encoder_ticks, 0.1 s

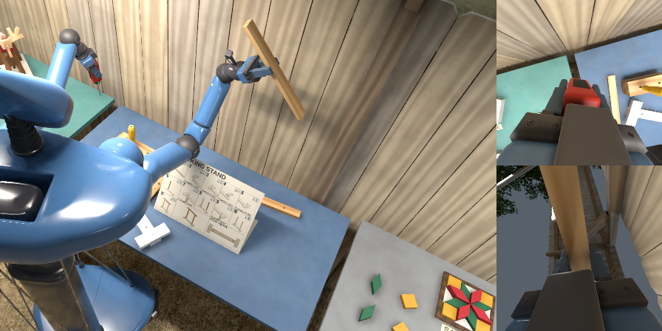R joints 29 60 81 -118 -64 -122, 471 -639 706, -44 -66 60, 89 -41 20, 38. L joints -7 66 55 11 -101 -39, 782 82 308, 31 -23 -92, -76 -64 -9, 46. Torso joints 611. Base. Camera -657 -482 1544, 63 -9 -77, 4 -99 15
2383,2733,2970,704,1316,665,38,1964,2800,2673,2176,900,1602,46,611,0,0,2048

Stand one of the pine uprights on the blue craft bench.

2451,2733,2936,780,1378,679,28,1965,2800,2678,2176,897,1602,36,612,0,0,2048
